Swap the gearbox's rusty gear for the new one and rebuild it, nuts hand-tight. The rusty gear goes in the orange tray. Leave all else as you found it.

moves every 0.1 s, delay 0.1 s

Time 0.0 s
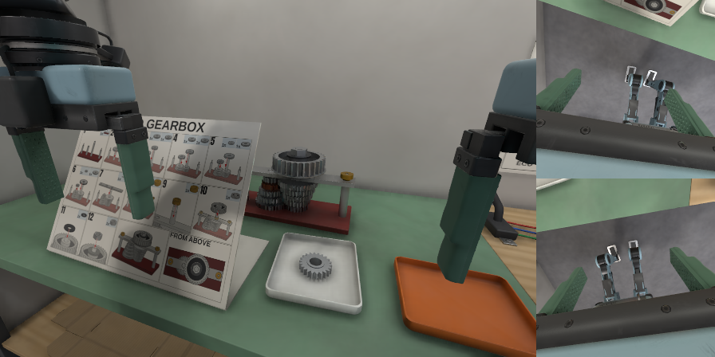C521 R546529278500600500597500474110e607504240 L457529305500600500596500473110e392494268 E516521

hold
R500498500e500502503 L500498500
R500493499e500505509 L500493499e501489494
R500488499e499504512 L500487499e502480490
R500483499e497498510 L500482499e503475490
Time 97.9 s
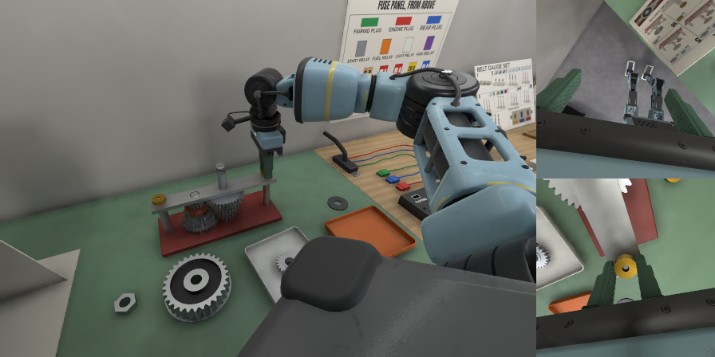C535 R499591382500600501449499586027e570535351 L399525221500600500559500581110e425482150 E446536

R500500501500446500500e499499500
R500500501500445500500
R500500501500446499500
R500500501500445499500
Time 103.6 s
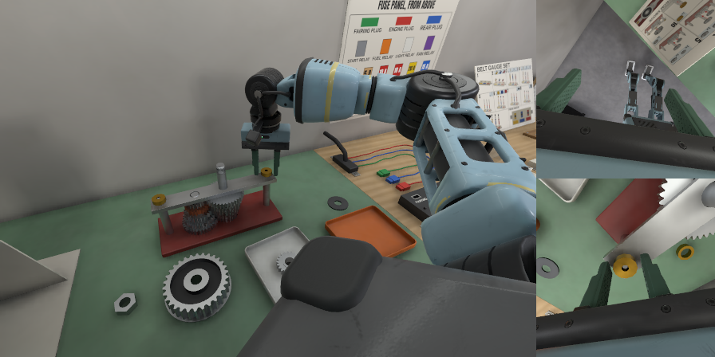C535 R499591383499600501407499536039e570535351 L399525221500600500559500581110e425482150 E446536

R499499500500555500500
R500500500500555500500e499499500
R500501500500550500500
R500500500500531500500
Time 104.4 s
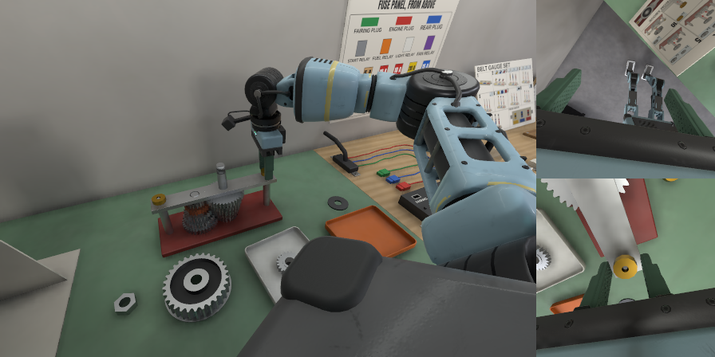C535 R499591383500600501471499596039e570535351 L399525221500600500559500581110e425482150 E446536

hold
hold
R500500500500496500500
R500500500500477500500
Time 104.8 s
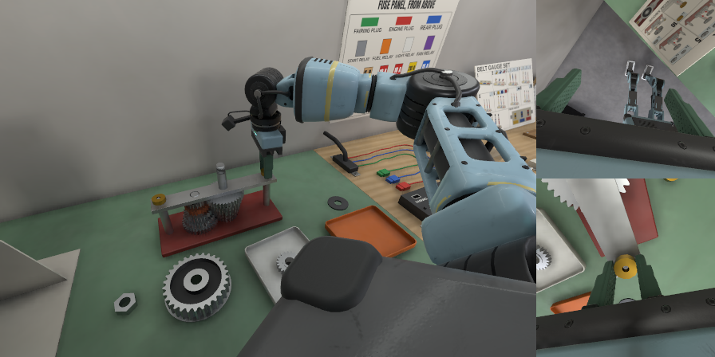C535 R499591382500600501469499595027e570535351 L399525221500600500559500581110e425482150 E446536

R500500500500456500500e501498499
R500499500500447500500
R500499501500446500500
R500499501500445500500
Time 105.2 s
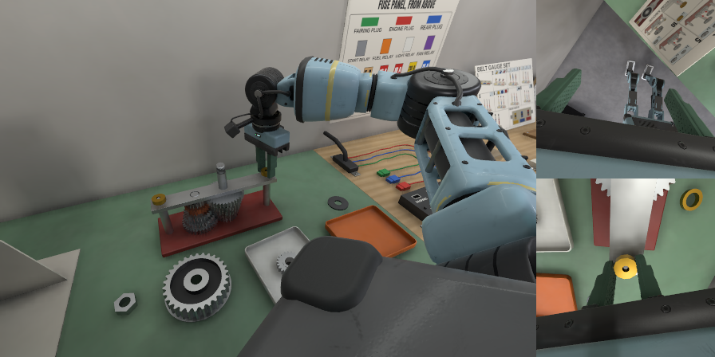C535 R499591382500600501419499559027e570535351 L399525221500600500559500581110e425482149 E446536

R500499501500445499500e499499500
R500499501500445499500
R499499501500445499500
R499499501501446499500
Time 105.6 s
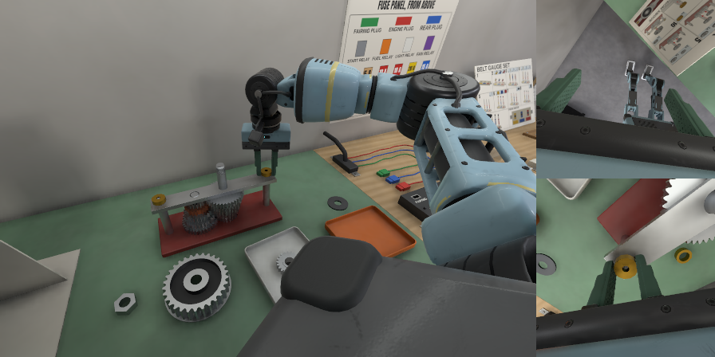C535 R499591382500600501402500479027e570536351 L399525221500600500559500581110e425482150 E446536

R499499501501446499500e500498499
R499499501500445499500
R499499501500445499500
R499499501501445500500
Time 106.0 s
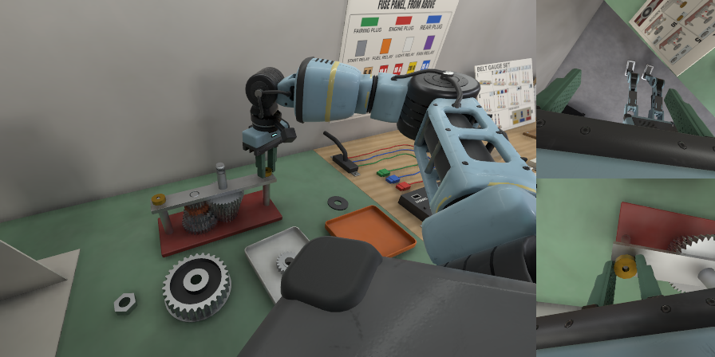C535 R499591382500600500459500409027e570536351 L399525221500600500559500581110e425482150 E446536

R499499500501445500500e500500500
R499499500500445499500
R499499500500445500500
R499499500501446500500e501499499
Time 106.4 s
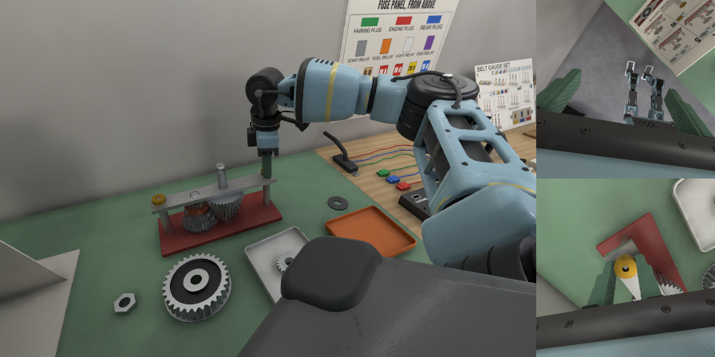C535 R499591382500600501539501408027e570537351 L399525221500600500559500581110e425482149 E446536

R499499500501445499500
R499499500500445500500
R499499500500445500500
R499499500500445499500e499500500
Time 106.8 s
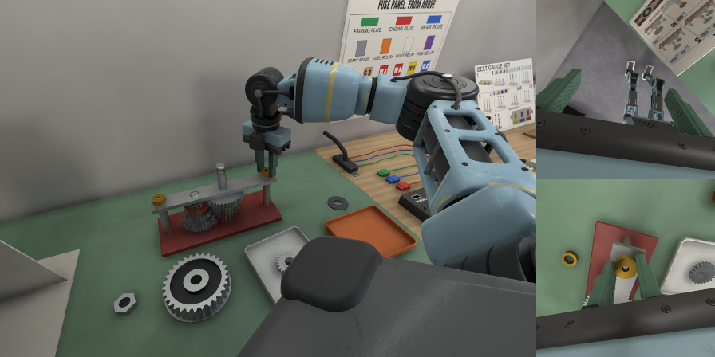C535 R499591382500600501591501458027e570537351 L399525221500600500559500581110e425482149 E446536

R499499500500445499500
R499499500500445499500
R500499500500445499500e498499500
R500499500500445499500
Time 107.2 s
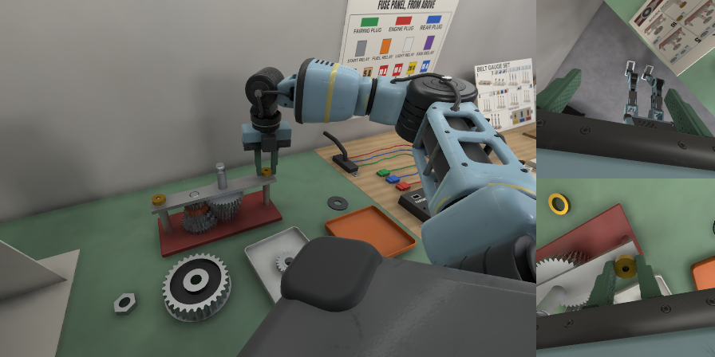C535 R499591382499600501588500548027e570537351 L399525221500600500559500581110e425482149 E446536

R500499500500449499500
R500499500501469499500
R500499500501489499500
hold
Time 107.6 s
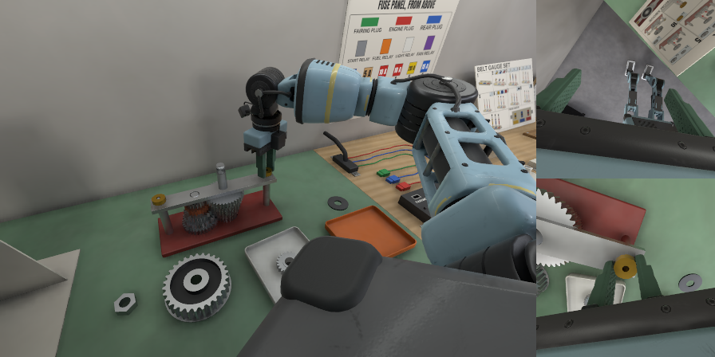C535 R499591382499600501555500583027e570538351 L399525221500600500559500581110e425482149 E446536

hold
R500499500500500499512
hold
R500500500
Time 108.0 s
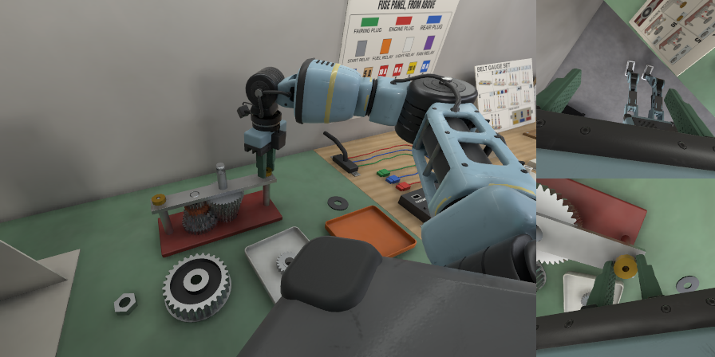C535 R498590382500600500555500584039e570537351 L399525221500600500559500581110e425482150 E446536

hold
hold
hold
R500501500500504500500
R500501500501522500500e500498499
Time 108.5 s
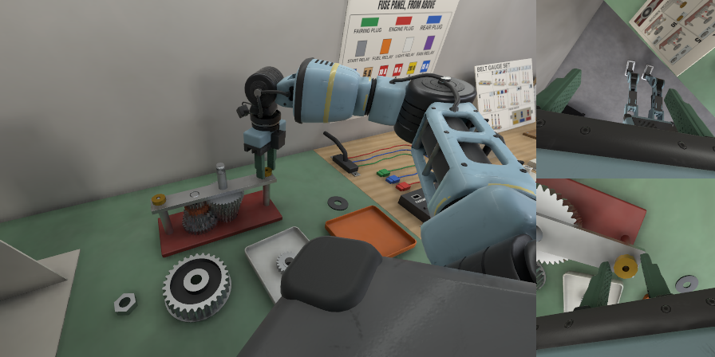C535 R499591382500600501557499582039e570537351 L399525221500600500559500581110e425482150 E446536

R500500500501541501500
R500499500500549501500
R501500500499551501500e500498499
R500500500500551500500
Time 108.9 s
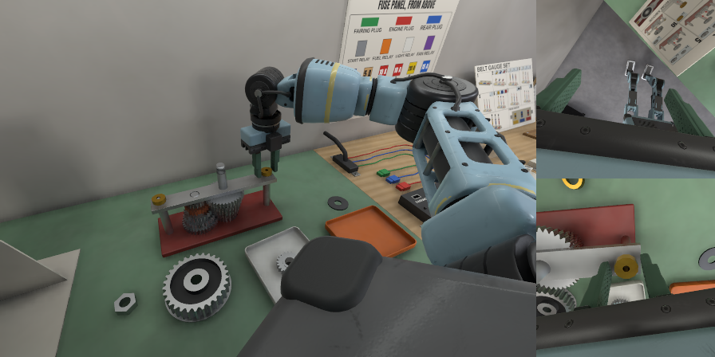C535 R499591382500600501593500537039e570537351 L399525221500600500559500581110e425482150 E446536

R500500500500550500500
R500500500500551501500
R500500500500551501500e501498499
R500500500500551500500
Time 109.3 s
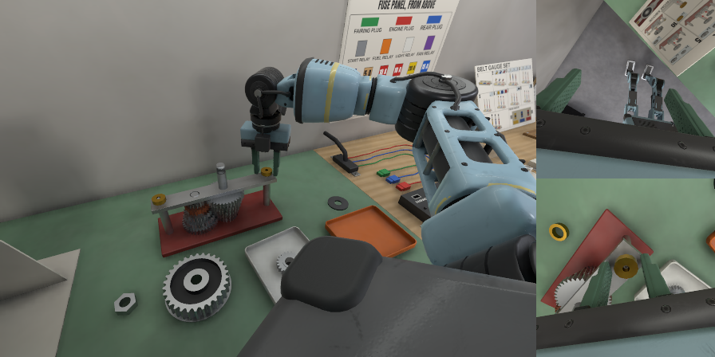C535 R499591382500600501588501453039e570536351 L399525221500600500559500581110e425482150 E446536

R499499500500551500500
R500501500500551501500
R500500500501551501500e501499499
R500500500500551500500
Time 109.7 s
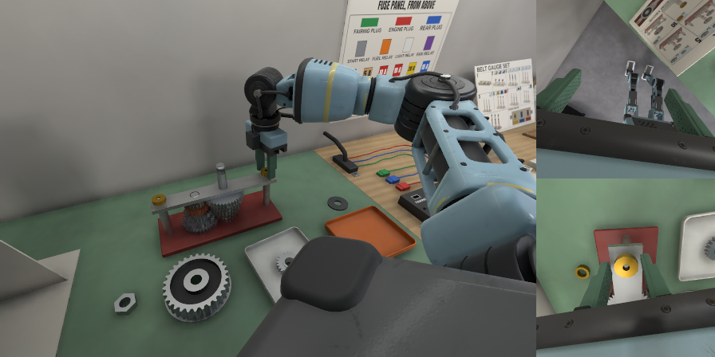C535 R499591383500600501539501408039e570536351 L399525221500600500559500581110e425482150 E446536

R500499500500551501500
R500500500500551501500
R500501500500551500500e500497499
R500500500500551500500
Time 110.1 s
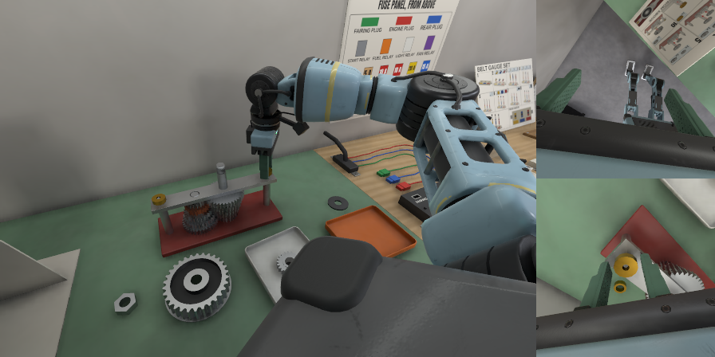C535 R499591382500600501464501407039e570536351 L399525221500600500559500581110e425482149 E446536

R500499500500551501500
R500501499500551500500
R500500500500551500500e500497499
R500500500500551501500
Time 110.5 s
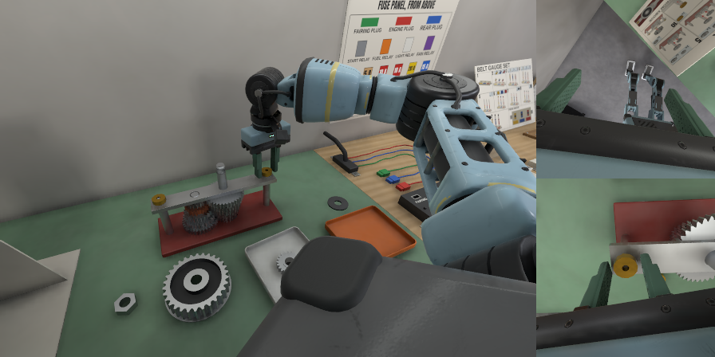C535 R499591382500600501409500459039e570535351 L399525221500600500559500581110e425482150 E446536

R500499500500551501500
R500500500500552500500
R500500500500548500500e500497499
R500501500500529500500
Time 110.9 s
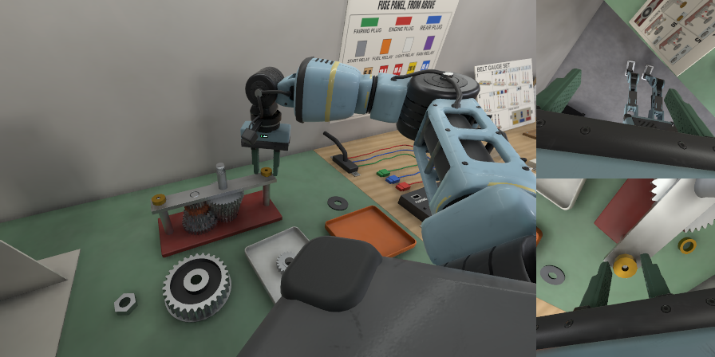C535 R499591382500600501409499542039e570535351 L399525221500600500559500581110e425482149 E446536

R500500500500510500500
hold
R500500500500500500461
hold
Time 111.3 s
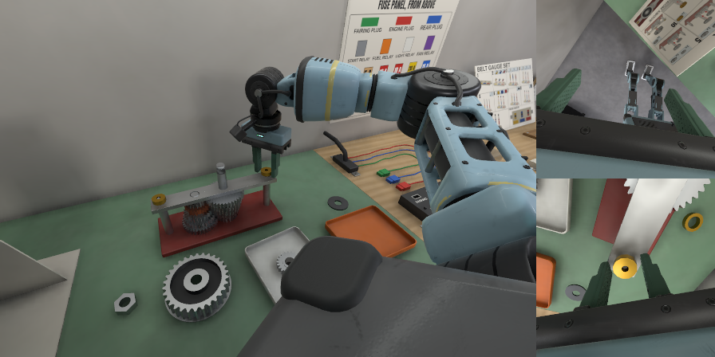C535 R499591382500600501414499550032e570535351 L399525221500600500559500581110e425482149 E446536

hold
hold
R499500500500496500500
R499500500500478500500
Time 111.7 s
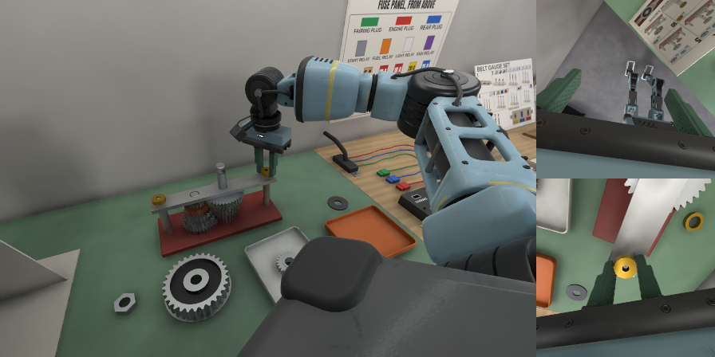C535 R499591382500600501413499550027e570535351 L399525221500600500559500581110e425482150 E446536

R499500500500459500500
R500500500500451499500
R500500500500449499500
R499500500500448499500e498498500
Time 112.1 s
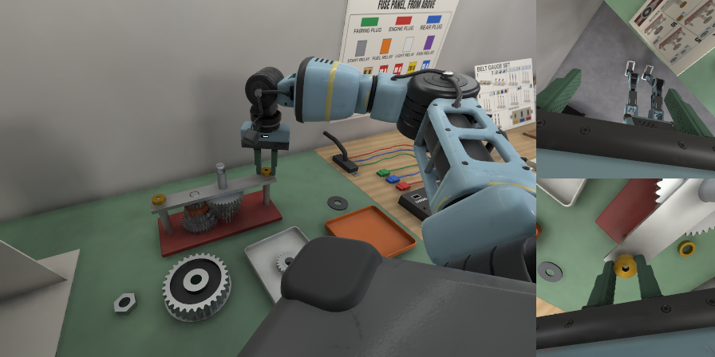C535 R499590382499600501400500492027e570536351 L399525221500600500559500581110e425482150 E446536

R499500500500449499500
R499500500500449499500
R499500500501449499500
R499500500501449499500e498498500
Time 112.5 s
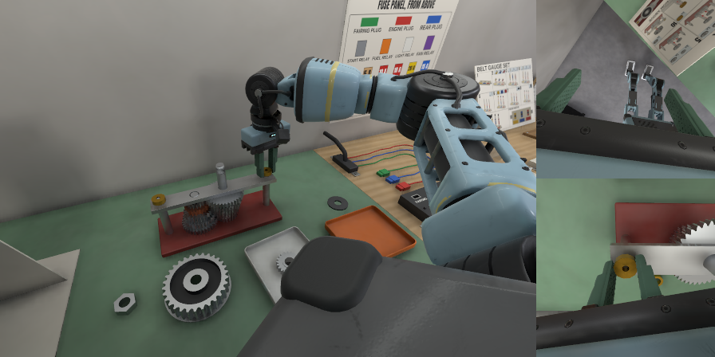C535 R499591382499600501435500424027e570536351 L399525221500600500559500581110e425482150 E446536

R499500500501449499500
R499500500501448499500
R499500500500448499500
R499500500500449499500
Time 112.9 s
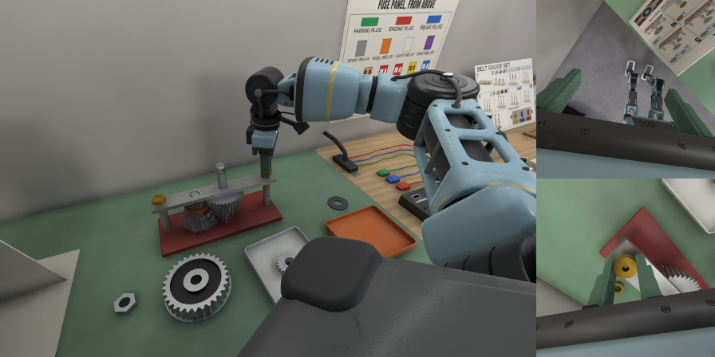C535 R499590382500600501507501400027e570536351 L399525221500600500559500581110e425482149 E446536

R499499500500449500500e499499500
R499499500500449500500
R499499500500449500500
R499499500500449499500
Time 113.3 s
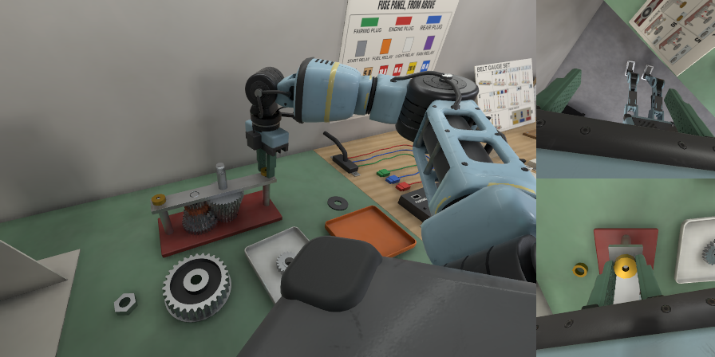C535 R499591382500600501575501434027e570537351 L399525221500600500559500581110e425482150 E446536

R500500500500449499500e500499499
R500500500500449500500
R500500500500450500500
R500500500500449500500
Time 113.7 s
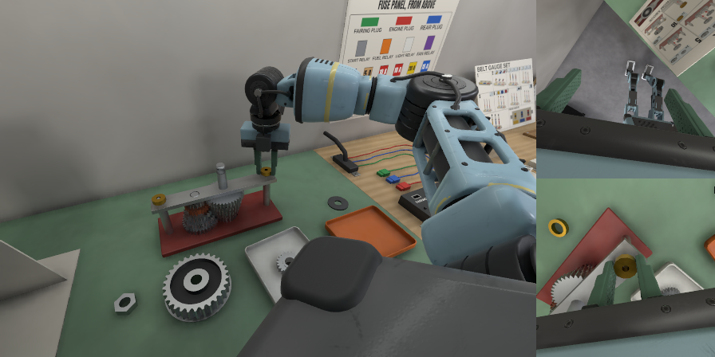C535 R499590382500600501600500505027e570537351 L399525221500600500559500581110e425482150 E446536

R500500500500449499500e498499500
R500499500500449499500
R500499500500453500500
R500499500500471500500
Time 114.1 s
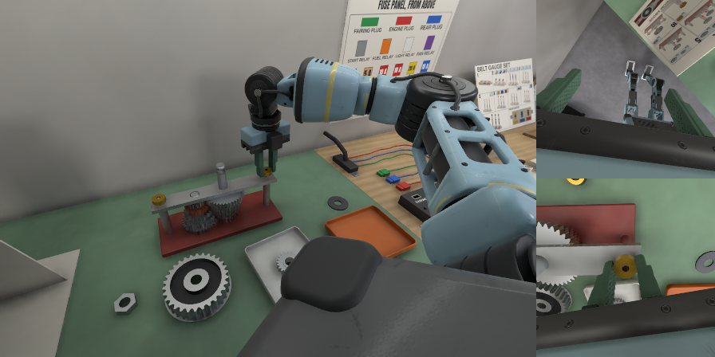C535 R499590382500600501562500578027e570537351 L399525221500600500559500581110e425482150 E446536

R500497500500490500500
R499497500500498500500
hold
hold
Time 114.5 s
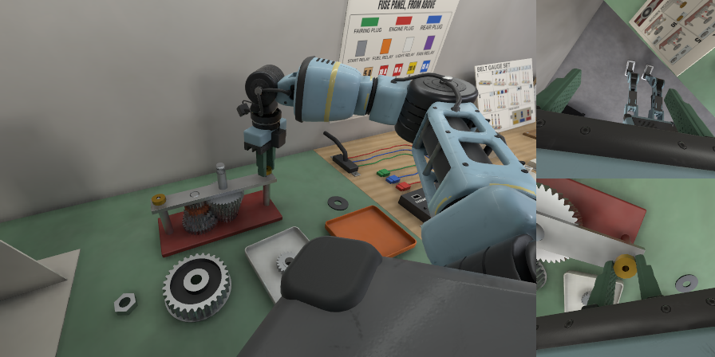C535 R499589382500600501555499584027e570537351 L399525221500600500559500581110e425482150 E446536

hold
R500493500
R500487498500501500500
R496487488500505500500e501492498
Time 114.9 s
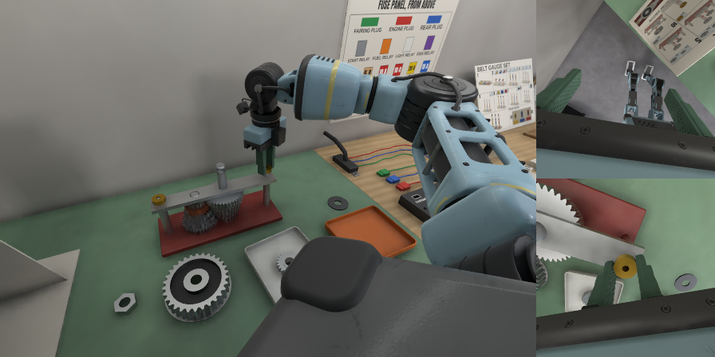C535 R499587382500600501555500583027e570537351 L399525221500600500559500581110e425482149 E446536

R492493475500510500500
R489501463500515500500
R488511456500517500500
R486514455499518500500
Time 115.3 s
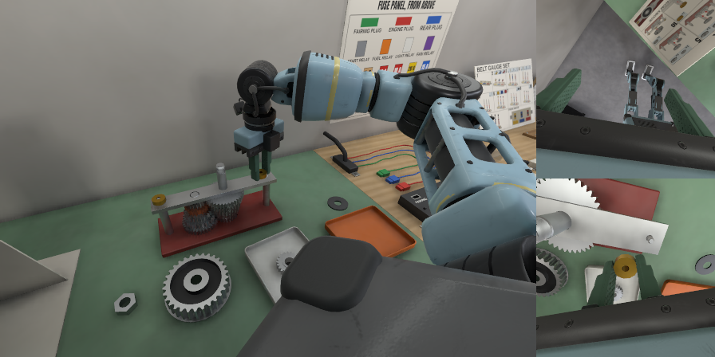C535 R494587367500600502571499571027e570536351 L399525221500600500559500581110e425482150 E446536

R486514455499518501500
R486514455499518501500
R486514455500518500500e487496503
R486514455500518500500e481494503
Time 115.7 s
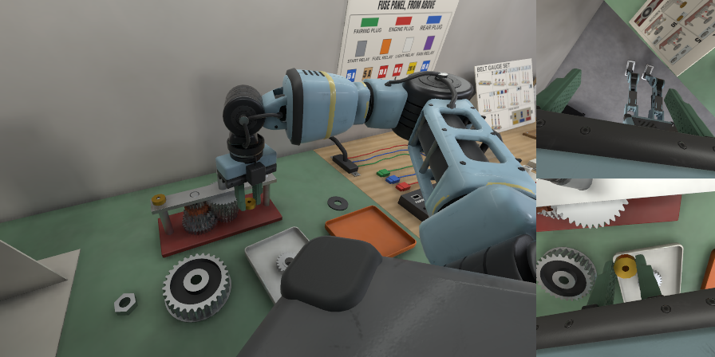C535 R488594348500600502587499549027e566535352 L399525222500600500559500581110e425482150 E446536

R486515455499518501500e479495503
R487515455499518501500e477496503
R487513455500518500500e471494503
R487514455499518500500e467495502
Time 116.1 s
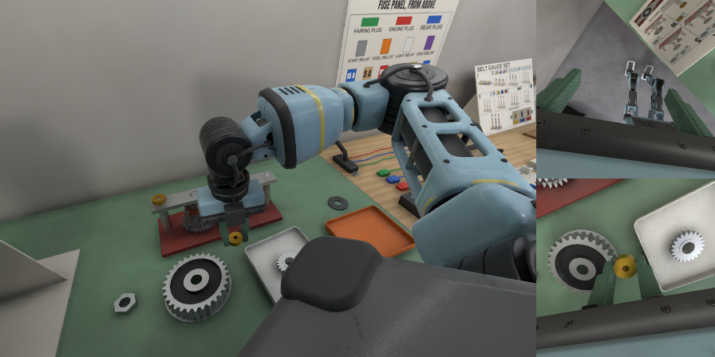C535 R483600327500600502597499523027e555533353 L399525221500600500559500581110e425482149 E446536

R486514456499518501500e463497500
R486514455500519500500e460497500
R486514455500518500500e456497497
R486516455500518501500e454499494
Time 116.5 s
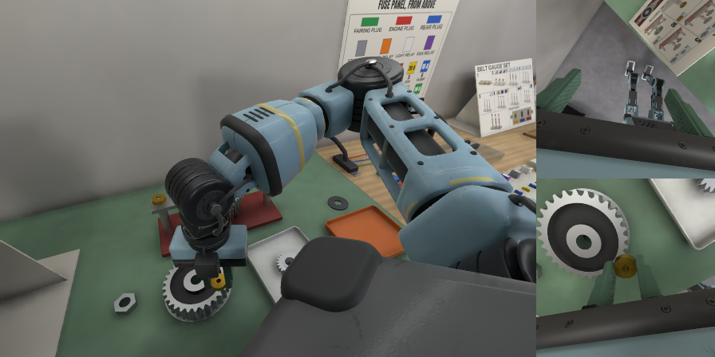C535 R477606307500600502600500496027e536531352 L399525221500600500559500581110e425482149 E446536

R488518457499518501500
R489523463499515500500
R491527471500512500500
R495523484500507500500
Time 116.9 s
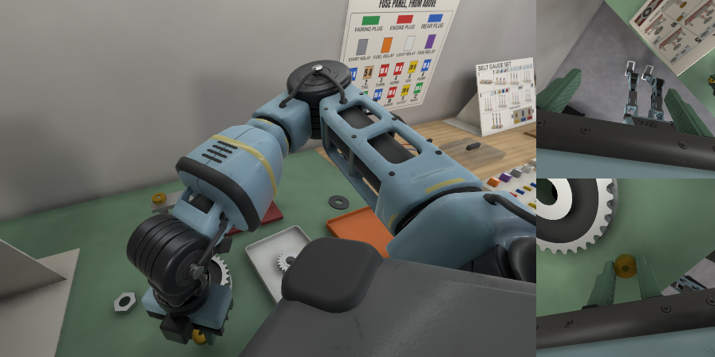C535 R473617290501600501596500472027e518534347 L399524221500600500559500581110e425482149 E446536

R499515495
R501507501
R501502501500500501500
hold
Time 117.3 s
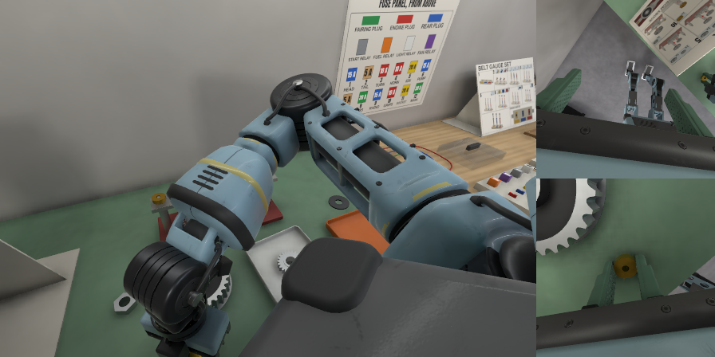C535 R472619290500600501596501471027e516537347 L399524221500600500559500581110e425482149 E446536

hold
R500500500500500500515
hold
hold
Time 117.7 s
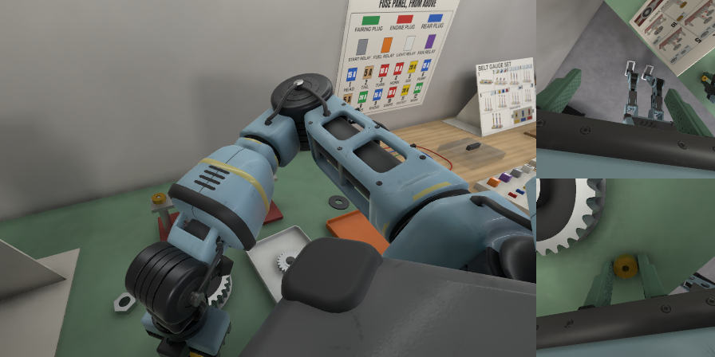C535 R473619290499600501596501471042e516537347 L399524221500600500559500581110e425482149 E446536

hold
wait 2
R500493500
R499486501500503500503
R496480508500516500500e508486501
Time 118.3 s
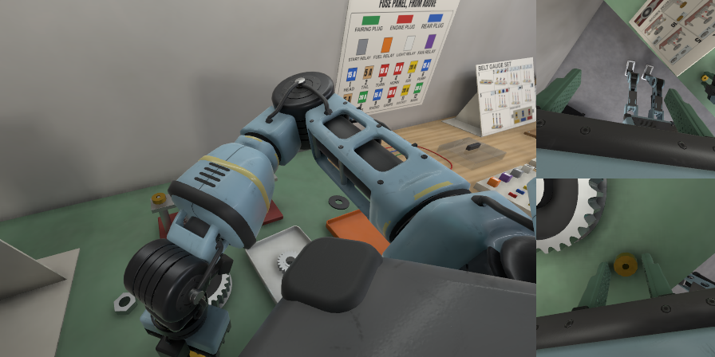C535 R472615290500600501594501466045e517535347 L399524221500600500559500581110e425482149 E446536

R492477516500531500500e512485502
R487478525500543500500e516489504
R484482531500550500500e515493504
R484484533500553500500e513493503
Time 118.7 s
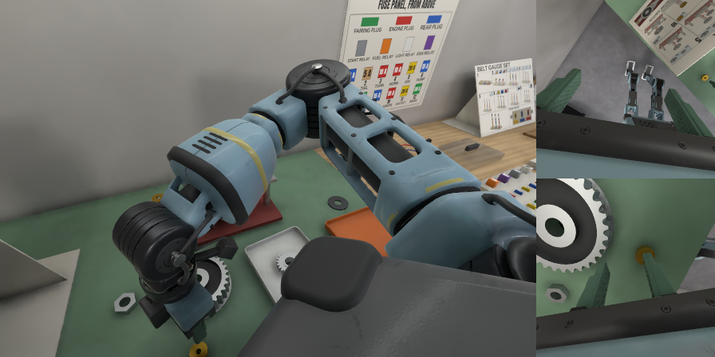C535 R466607302500600501552501415045e523531349 L399525221500600500559500581110e425482149 E446536

R485485531500553500500e510493502
R484484531500553501500e508492501
R484485530500553501500e504493499
R485484531501553501500e503493499
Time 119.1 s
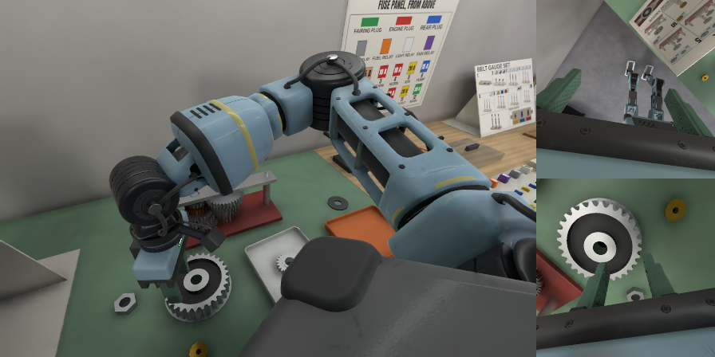C535 R459600315500600501474501403045e526528349 L399525221500600500559500581110e425482150 E446536

R485485531501552500500e502493499
R484485531500553500500e499493498
R484485530500553501500e497492497
R485485530500553501500e496493497
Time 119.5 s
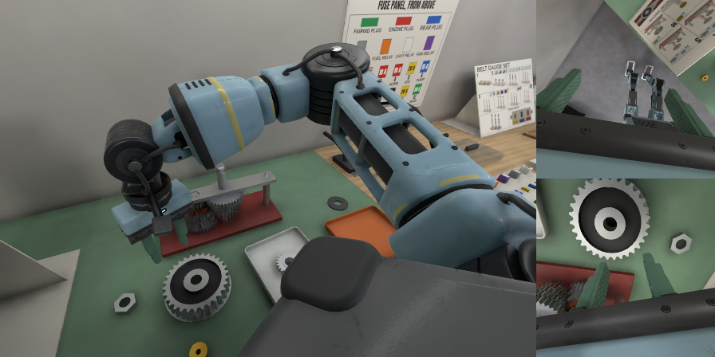C535 R453594327500600501417500444045e526525349 L399525221500600500559500581110e425482150 E446536

R485485531500553500500e495492496
R484485531501553500500
R485486530501553500500
R485487530501553501500
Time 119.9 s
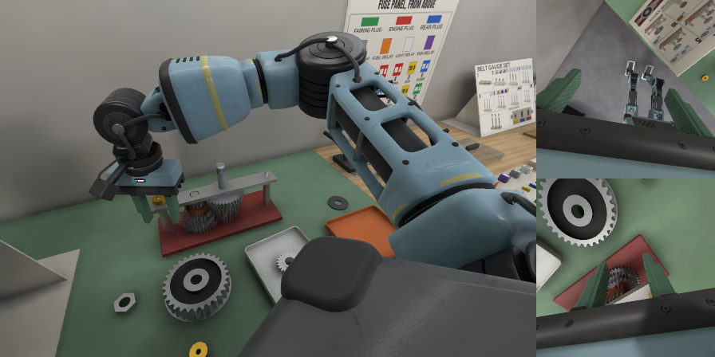C535 R446588341500600501402500522045e522522346 L399525221500600500559500581110e425482149 E446536

R485489531500553501500
R484491531500553501500e484495492
R486493528500549500500
R491495517501530500500
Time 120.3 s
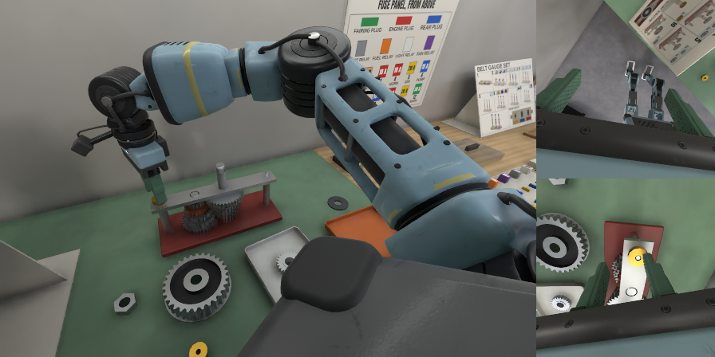C535 R439583354500600500447500585045e516521343 L399525221500600500559500581110e425482149 E446536

R497499506501510500500
hold
hold
R501509499500488500500
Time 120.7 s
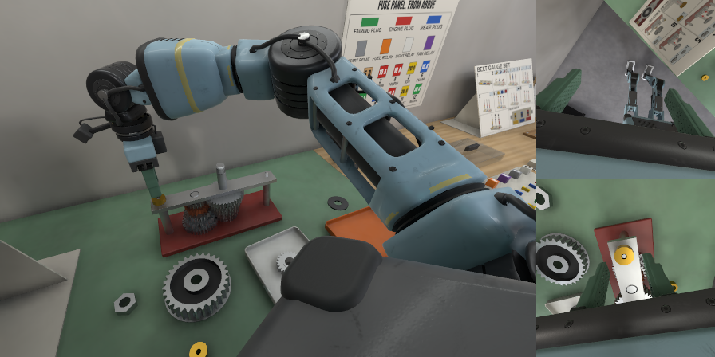C535 R438583355500600501454499589045e514521343 L399525221500600500559500581110e425482150 E446536

R501517499500479500500
R501520499500485500500
R501517500500494500460
R500510500500499500460
